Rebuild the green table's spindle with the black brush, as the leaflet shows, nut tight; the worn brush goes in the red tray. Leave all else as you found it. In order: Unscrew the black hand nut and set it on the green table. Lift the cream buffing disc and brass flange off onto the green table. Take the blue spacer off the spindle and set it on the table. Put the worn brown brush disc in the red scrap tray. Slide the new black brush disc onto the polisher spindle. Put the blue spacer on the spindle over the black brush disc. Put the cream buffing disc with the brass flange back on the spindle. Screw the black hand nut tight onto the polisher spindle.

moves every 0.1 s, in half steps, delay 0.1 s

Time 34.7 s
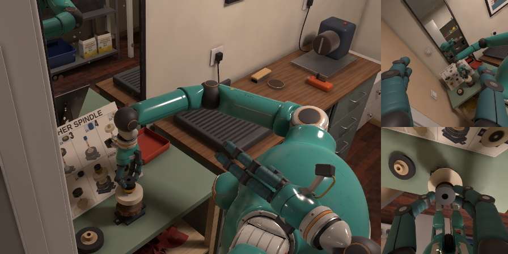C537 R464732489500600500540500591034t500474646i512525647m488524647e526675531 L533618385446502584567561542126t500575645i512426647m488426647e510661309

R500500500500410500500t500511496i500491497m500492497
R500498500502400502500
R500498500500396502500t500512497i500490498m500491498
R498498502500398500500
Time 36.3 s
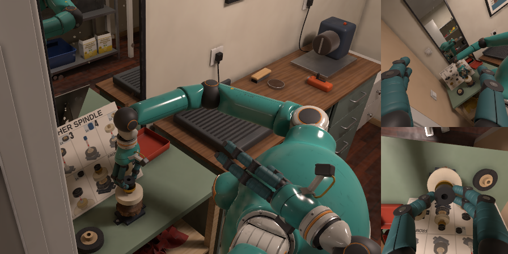C537 R464732489500600500449500414031t500475645i512523646m488522646e525674531 L533619385446502584567561542126t500575645i512426647m488426647e510661309

R498498498500396502500
R498500498500396500500
R498500498500394500500
R500498498500396500500e500494500
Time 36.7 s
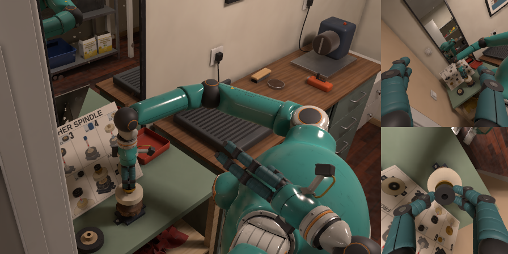C537 R464732490500600500525500403031t500475645i512523646m488522646e526674531 L533618385446502584567561542126t500575645i512426647m488426647e510661309

R500498498500396502500
R500500498500396502500
R500500498500398500500
R500500498500396500500
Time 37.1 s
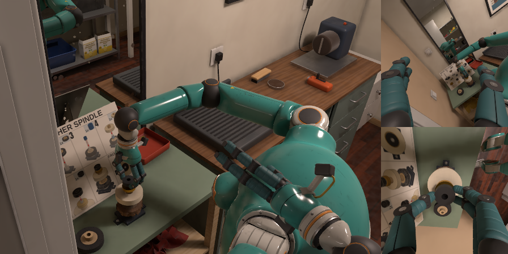C537 R464732489499600500586501449031t500475645i512523646m488523646e526673531 L533618385446502584567561542126t500575645i512426647m488426647e510661309

R500500498500396500500e500494500
R500498498500398500500
R500500500500412500500
R500500500500432500500
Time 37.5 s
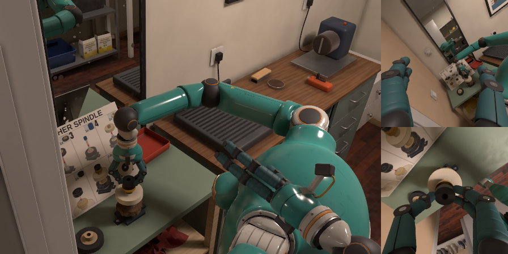C537 R464732489500600500597500522031t500476645i512524646m488523646e526673531 L533619385446502584567561542126t500575645i512426647m488426647e510661309

R500500500500462500500
R500500500500486500500
hold
hold
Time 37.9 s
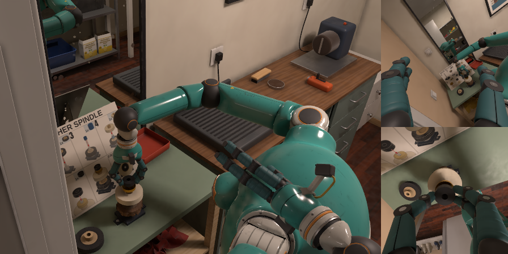C537 R464732489500600500589500546031t500476645i512524646m488523646e526673531 L533618385446502584567561542126t500575645i512426647m488426647e510661309

R500500500500506500500t500509497i500493498m500494499
R500500500500512500500t500503499i500497499m500498499
R500500500500524500500t500499500i500501500m500501500
R500500500500542500500t500498500i500502500m500502500
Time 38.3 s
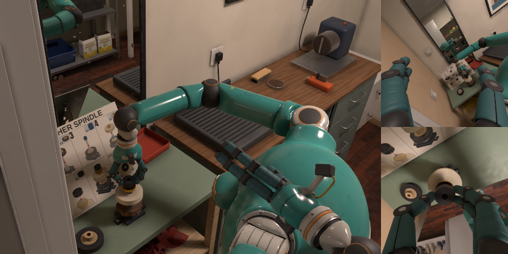C537 R464732489500600500592500540032t500475645i512524646m488523646e526673531 L533619385446502584567561542126t500575645i512426647m488426647e510661309

R500500500500572500500t500497500i500503500m500503500e500494500
R500500500500596500500t500496500i500504500m500504500
R500498500500606500500t500494500i500505500m500506500
R500500500500610498500t500496500
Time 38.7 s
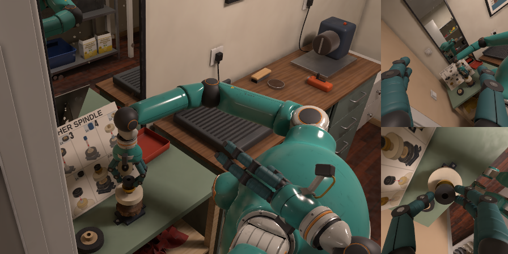C537 R464732489499600500598501482039t500471645i512528647m488527646e526673531 L533618385446502584567561542126t500575645i512426647m488426647e510661309

R500500500500610498500
R500500500500610500500e500496502
R500500500500610500500
R500500502498610500500
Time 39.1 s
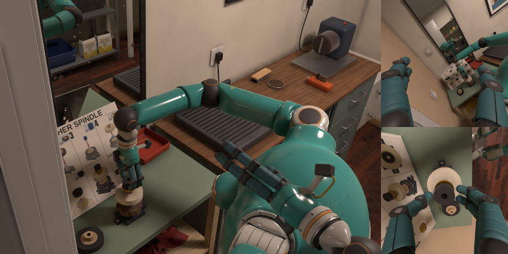C537 R464732489500600500553500415046t500468645i512530647m488531646e525673531 L533619385446502584567561542126t500575645i512426647m488426647e510661309

R500500500498610500500
R500500500500610500500e500496500
R500500500500610498500
R500498500500608500500
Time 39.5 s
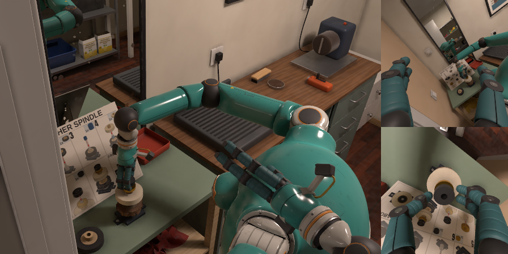C537 R464732489500600500474500404046t500468645i512531647m488531646e526673531 L533618385446502584567561542126t500575645i512426647m488426647e510661309

R500500500500610500500
R500500500498610500500e502498500
R500500500498610500500
R500500502500610500500
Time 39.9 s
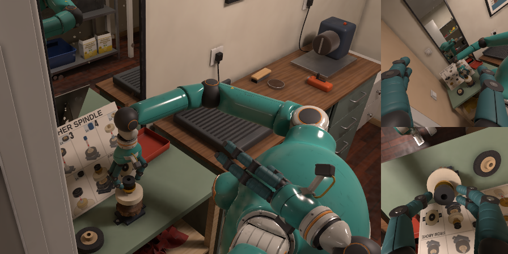C537 R464732489499600500411499454046t500468645i512531647m488531646e526673531 L533618385446501584567561542126t500575645i512426647m488426647e510661309

R502502500500610498500
R500500500498608498500e498498500
R500500500498608500500
R500500500500610500500
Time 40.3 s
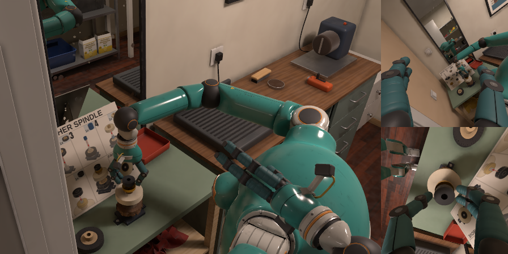C537 R464732490500600500406500534046t500468645i512531647m488531646e526673531 L533619385446502584567561542126t500575645i512426647m488426647e510661309

R500498500500610500500
R500500500500608500500
R500500500500610498500e500496500
R500500500500610498500
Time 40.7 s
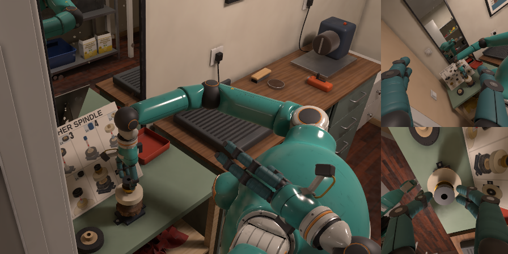C537 R464732489500600500462500592046t500468645i512531647m488531646e526674531 L533618385446502584567561542126t500575645i512426647m488426647e510661309

R500500500500610500500
R500500500500606500500
R502500500500592500500
R500500500500570500500e502496502
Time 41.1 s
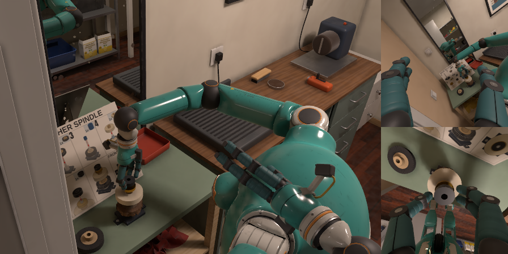C537 R464732490500600500540500592046t500468645i512531647m488531646e526674531 L533618385446502584567561542126t500575645i512426647m488426647e510661309

R500500500500540500500
hold
hold
hold
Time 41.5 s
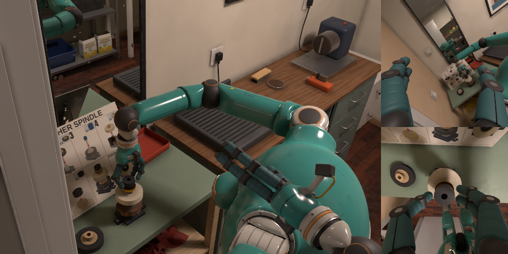C537 R464732489500600500561500579046t500468645i512531647m488531646e526674531 L533618385446502584567561542126t500575645i512426647m488426647e510661309

R500500500500496500500t500508500i500492500m500492500
R500500500500490500500t500512500i500488500m500488500
R500500500500476500500t500512500m500488500
R500500500500462500500t500502499i500500499m500500499
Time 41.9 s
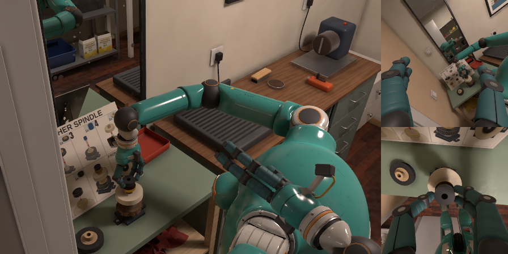C537 R464732489500600500557500582033t500474646i512524647m488523647e526674531 L533619385446502584567561542126t500575645i512426647m488426647e510661309

R500502502500442500500t500505497i500498498m500499498
R500502502500424500500t500511495i500494497m500495497
R500500500500408500500i500493498
R500498500500398500500t500513497i500491498m500493499e500492500
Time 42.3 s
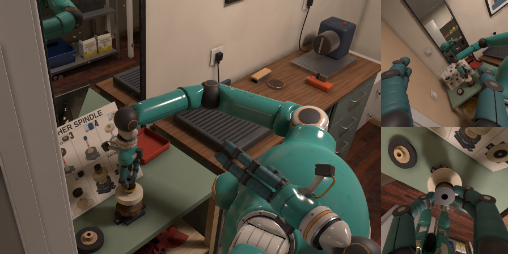C537 R464732489500600500512500599031t500475645i512524646m488523645e526674531 L533619385446502584567561542126t500575645i512426647m488426647e510661309

R500498502500394502500t500512497
R500498502500392502500i500490498m500492499
R500500502500392500500
R500500502500392500500
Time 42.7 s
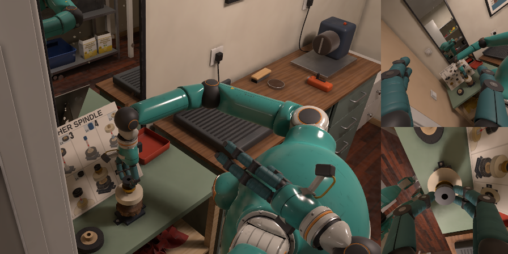C537 R464732489500600500437500577031t500475645i512523646m488522646e526674531 L533618385446502584567561542126t500575645i512426647m488426647e510661309

R500500500500394500500e500494500
R500500500500392500500
R500500500500392502500
R500500500500392502500
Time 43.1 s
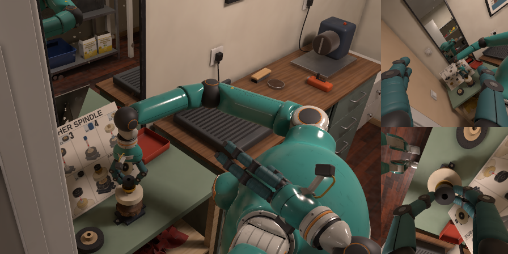C537 R464732489500600500400500508031t500475645i512523646m488522646e526673531 L533619385446502584567561542126t500575645i512426647m488426647e510661309

R498500500500392500500
R498500500502392500500e500494498
R500500500502394502500
R500500500500392500500
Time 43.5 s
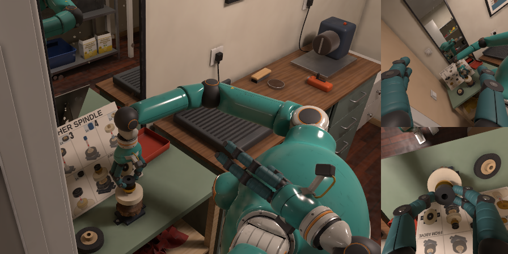C537 R464731490500600500426500433031t500475645i512523646m488522646e526673531 L533618385446502584567561542126t500575645i512426647m488426647e510661309

R500500500500392500500
R500500500500392500500e500494500
R500500500500392500500
R500500500500394500500
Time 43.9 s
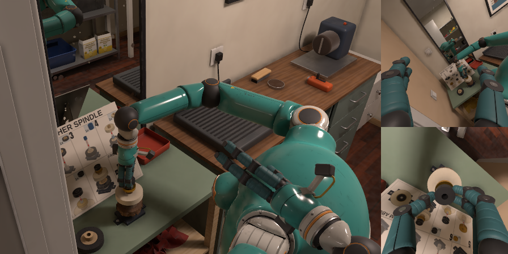C537 R464731490500600500498500400031t500475645i512523646m488522646e526673531 L533619385446502584567561542126t500575645i512426647m488426647e510661309

R500500500500392500500
R500500500502394502500
R500498500502392502500e500494500
R500496500500392500500
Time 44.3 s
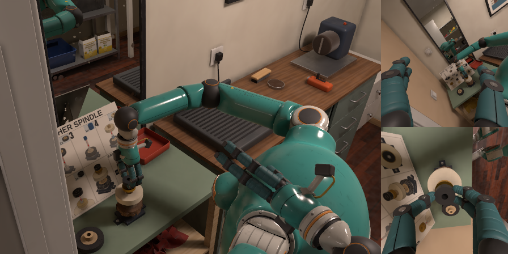C537 R464731489500600500571500429031t500475645i512523646m488522646e526673531 L533619385446502584567561542126t500575645i512426647m488426647e510661309

R500496500500394500500
R500498500500396500500
R500498500500410502500
R500498500500430502500e500492500
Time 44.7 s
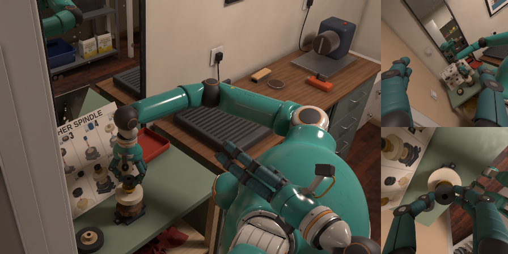C537 R464731490500600500600500500031t500475645i512523646m488522646e526673531 L533618385446502584567561542126t500575645i512426647m488426647e510661309

R500498500500462500500
R500498500500486500500
hold
R500500500
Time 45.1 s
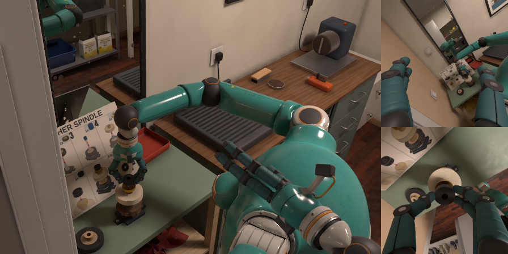C537 R464731489500600500597500525031t500475645i512523646m488522646e526672531 L533619385446502584567561542126t500575645i512426647m488426647e510661309

hold
R500496500
R500492500
R500486500
R500484500
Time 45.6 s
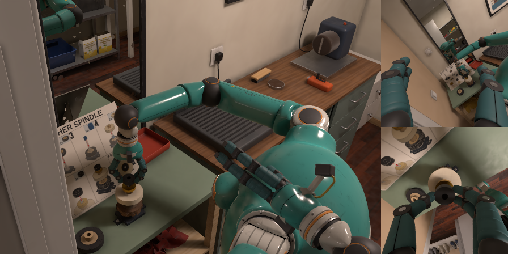C537 R464730490500600500597500525031t500475645i512523646m488522646e526672531 L533619385446502584567561542126t500575645i512426647m488426647e510661309

R500484500
R500486500
R500492500
hold
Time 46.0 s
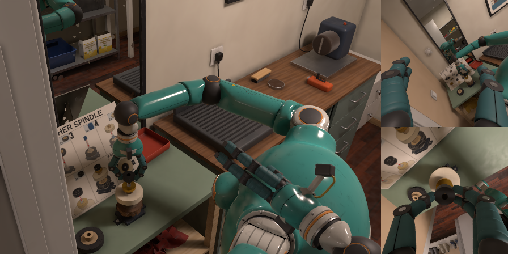C537 R464726489500600500597500525031t500475645i512523646m488522646e526670531 L533618385446502584567561542126t500575645i512426647m488426647e510661309

R500500500
hold
R500500500500502500500
R500498506500504500500
R500498514500510500500
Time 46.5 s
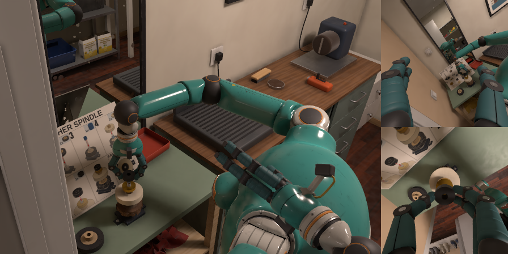C537 R464726490500600500597500524031t500475645i512523646m488522646e526670531 L533619385446502584567561542126t500575645i512426647m488426647e510661309

R499500524500530500500
R499506536500552500500
R499512548500570500500
R498522558500580500500
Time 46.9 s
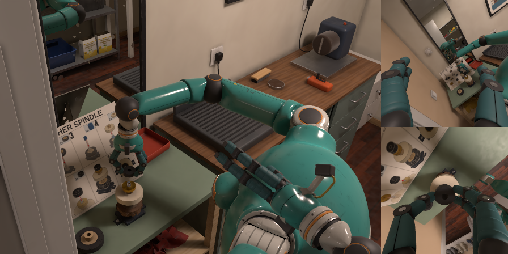C537 R464727496499600500600501495031t500475645i512523646m488522646e527670534 L533619385446502584567561542126t500575645i512426647m488426647e510661309

R498532564500584500500e517512526
R498540564500586500500e517514524
R498546558500586500500e517520520
R499550552500586500500
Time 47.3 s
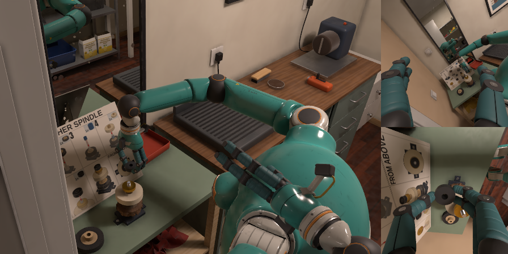C537 R463734510499600500577501436031t500475645i512523646m488522646e531673539 L533618385446502584567561542126t500575645i512426647m488426647e510661309

R499550540500586500500
R499552530500586500500
R498554516500586500500
R500554506500586500500
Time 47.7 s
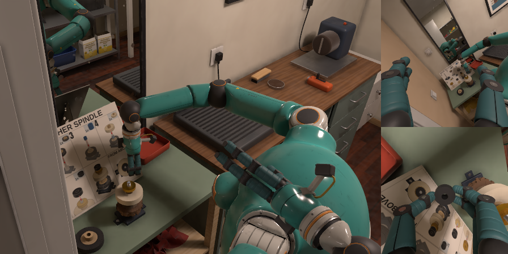C537 R463746518500600501523501403031t500475645i512523646m488522646e534680541 L533618385446502584567561542126t500575645i512426647m488426647e510661309

R500554500500586500500e498526494
R500554500500584500500e498524494
R500550500500580500500e500526492
R500548500500572500500
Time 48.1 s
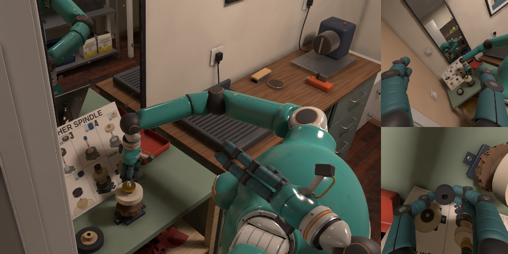C537 R463758518500600501460501408031t500475645i512523646m488522646e533686540 L533619385446502584567561542126t500575645i512426647m488426647e510661309

R500540498500552502500
R502534500500532500500
R500522500500514500500
R498514500
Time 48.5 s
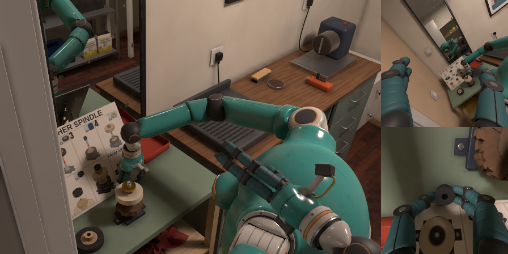C537 R463766518500600501431501427031t500475645i512523646m488522646e533691538 L533618385446502584567561542126t500575645i512426647m488426647e510661309

R500510500
R500506500500500500500
hold
hold
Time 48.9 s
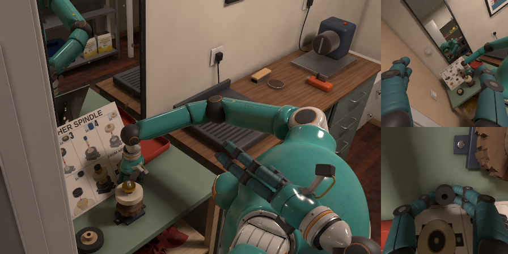C537 R463767518500600501431501428031t500475645i512523646m488522646e533693538 L533619385446502584567561542126t500575645i512426647m488426647e510661309

R500500500t500509498i500493498m500494498
Rt500503499i500498499m500498499
Rt500499500i500501500m500501500
Rt500498500i500502500m500502500
R500498498500504500500t500497500i500503500m500503500
R502494494498510500500t500496500i500504500m500504500
R502488488496522502500t500488500i500512500m500513500
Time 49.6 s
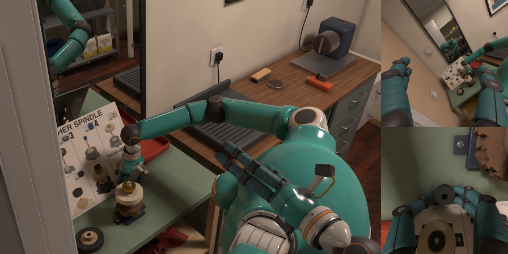C537 R463767518500600501430501428035t500473645i512525646m488524646e533693538 L533619385446502584567561542126t500575645i512426647m488426647e510661309

R502482486492536502500t500481500i500519500m500520500
R503474480488548502500t500475500i500525500m500526500
R505466474488558504500t500475500i500527500m500527500
R505460468488562504500e515486524
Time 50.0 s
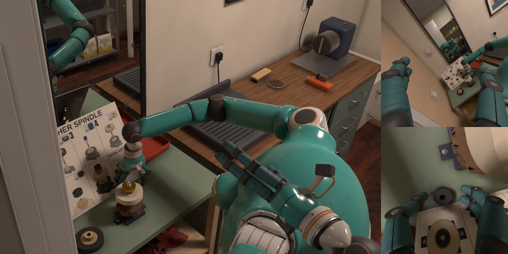C537 R464763514498600495415496448071t500455646i512543647m488543647e535692540 L533618385446502584567561542126t500575645i512426647m488426647e510661309

R507454466486562504500e515484522
R509450466486564504500e517486522
R509448464486564504500e517486520
R511452462486562502500
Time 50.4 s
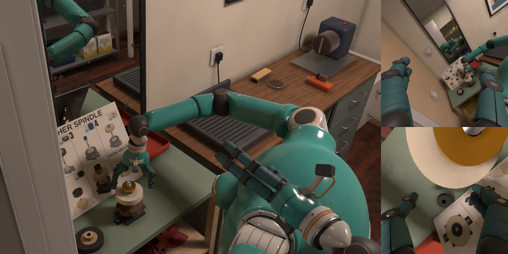C537 R465753507490599489401489494106t500438646i512561647m488561647e538689545 L533618385446501584567561542126t500575645i512426647m488426647e510661309

R509448464486564504500
R509450464486564504500
R509452464486564504500
R505460466486562504500
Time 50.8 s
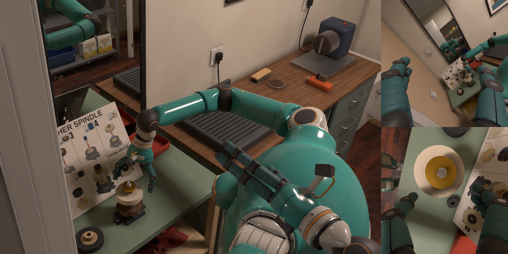C537 R467742499480597486410487542107t500438646i512561647m488561647e541687548 L533618385446502584567561542126t500575645i512426647m488426647e510661309

R499470472486562504500
R495482476484564502500
R493490480484564502500e494504494
R492500486486560504500e494506492
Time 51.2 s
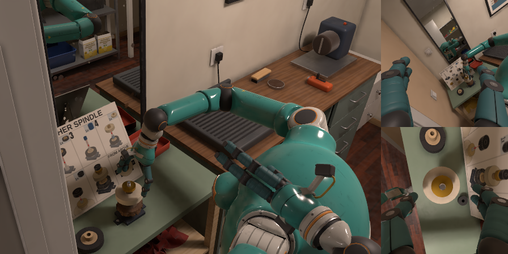C537 R467735492470595488440491579107t500438646i512562647m488561647e540687547 L533619385446502584567561542126t500575645i512426647m488426647e510661309

R492504492490554504500
R492506496492540502500
R494506496494526502500
R498506500496514500500
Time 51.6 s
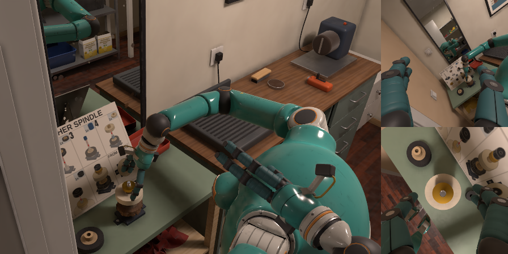C537 R465736490464593493475497597107t500438646i512562647m488561647e539689546 L533618385446502584567561542126t500575645i512426647m488426647e510661309

R500502500
R500500500500500500500
hold
R500502500t500507500i500496500m500496500
R500512500i500495500m500495500
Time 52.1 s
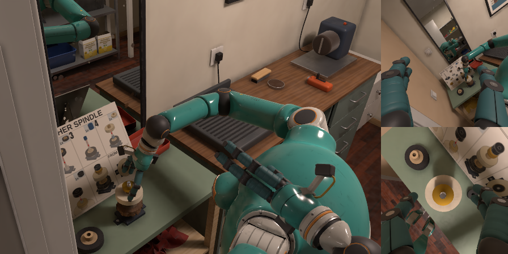C537 R464736490463593494481499598107t500438646i512562647m488561647e539690545 L533618385446502584567561542126t500575645i512426647m488426647e510661309

R500524500500498500500m500495500
R500534500t500502500i500495500m500495500
R500538500502498502500i500495500m500495500
R500530500i500495500m500495500
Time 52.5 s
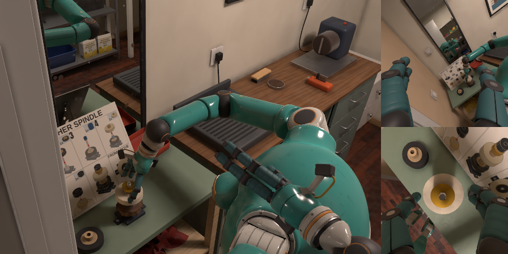C537 R464741490463593494480499598095t500444646i512557647m488556646e540692545 L533619385446502584567561542126t500575645i512426647m488426647e510661309

R500516500500500500500t500502500i500495500m500495500
R500506500t500503500i500495500m500495500
Rt500503500i500495500m500495500
Rt500504500i500495500m500495500
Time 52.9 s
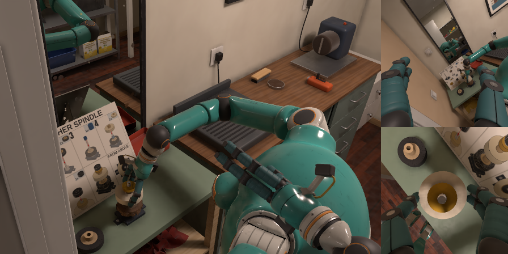C537 R464745490463593494480498598088t500446646i512551647m488550646e540695545 L533618385446502584567561542126t500575645i512426647m488426647e510661309

Rt500499500i500495500m500495500
Ri500495500m500499500
Ri500495500
Ri500495500
Rt500502500i500499500m500499500
Rt500508500i500497500m500496500
Rt500513500i500494500m500492500
Rt500515500i500490499m500490500
hold
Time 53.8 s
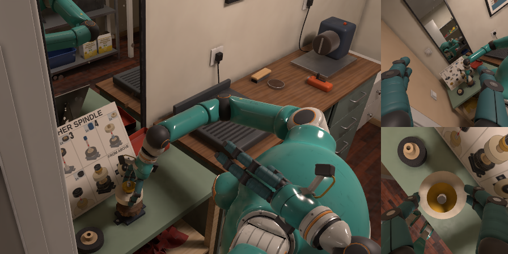C537 R465745490463593494480498598080t500448645i512543647m488547646e540695545 L533619385446502584567561542126t500575645i512426647m488426647e510661309

Rt500514500i500488499m500489500
R500496500i500489499
R500490500
R500478500
R500466500
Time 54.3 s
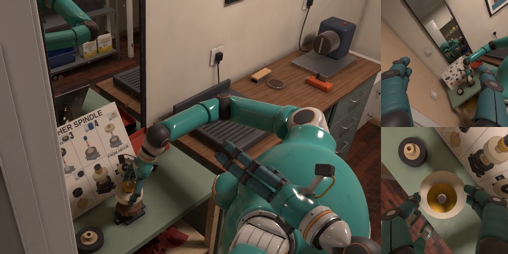C537 R465744490463593494480498598080t500448645i512543646m488546647e540694545 L533619385446502584567561542126t500575645i512426647m488426647e510661309

R500452500
R500446500e494466504
R500448500e494464504
R500452500
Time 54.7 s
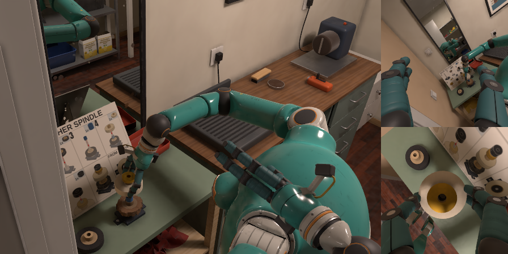C537 R464734490463593494480498598080t500448645i512543646m488546647e539689545 L533618385446502584567561542126t500575645i512426647m488426647e510661309

R500464500
R500478500
R500490500
hold
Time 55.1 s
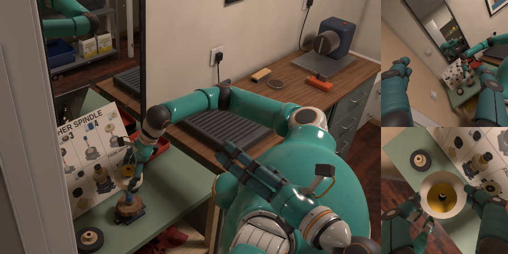C537 R464727490463593494480498598080t500448645i512543646m488546647e538685546 L533619385446502584567561542126t500575645i512426647m488426647e510661309

hold
R504498508
R511498518
R519496531500504500500
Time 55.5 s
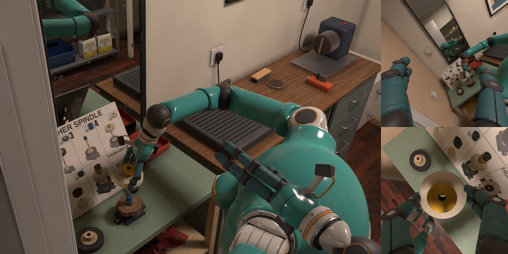C537 R465727491463593494480498598080t500448645i512543646m488546647e538684546 L533619385446502584567561542126t500575645i512426647m488426647e510661309

R527498545500506500500
R532508555500508500500
R536522561500508500500
R536536561500508500500
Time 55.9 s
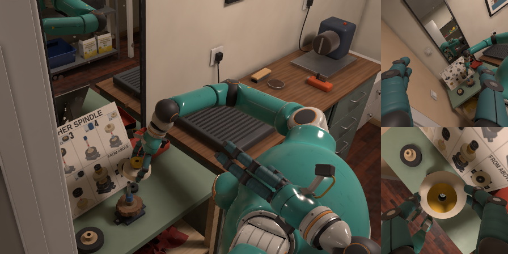C537 R471728501463593496485498599080t500448645i512543646m488546647e546685553 L533618385446502584567561542126t500575645i512426647m488426647e510661309

R536552561500508500500e559518534
R536564561500508500500e561520530
R536570561500510500500e561526526
R534572559500508500500e559528520
